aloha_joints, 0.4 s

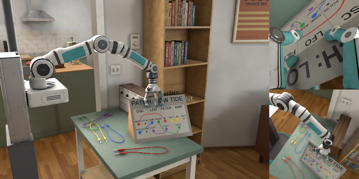R joints 4 64 57 -12 61 -72, 749 -88 211, -4 -18 -98, 27 95 -19, 80, tips 0 -48 147, 44 -16 146, 28 38 146, -29 40 147, -45 -14 146. Torso joints 796. Base. Camera -113 -1311 735, 48 83 -27, 86 -50 -1
[0.062, 1.125, 1.002, -0.212, 1.057, -1.250, 0.51, 0.000, -0.048, 0.147, 0.044, -0.016, 0.146, 0.028, 0.038, 0.146, -0.029, 0.040, 0.147, -0.045, -0.014, 0.146, 0.796, 0.000, 0.000, 0.000]

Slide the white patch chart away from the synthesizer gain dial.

[0.059, 1.067, 1.119, -0.221, 0.963, -1.454, 0.41, 0.000, -0.048, 0.147, 0.053, -0.005, 0.146, 0.024, 0.018, 0.141, -0.024, 0.026, 0.144, -0.052, 0.005, 0.145, 0.795, 0.000, 0.000, 0.000]
